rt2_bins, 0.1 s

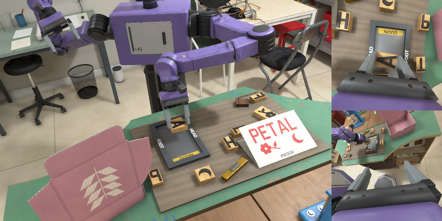R 294 -298 319, 50 55 -67, 58 -79 -22, 94. L 481 150 87, 42 16 -89, 38 -92 2, 59. Base. Camera 1216 276 738, -77 -17 -62, -15 98 -10

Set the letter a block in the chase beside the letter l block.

0 128 128 128 128 128 128 0 124 127 126 129 128 131 120 128 128 128
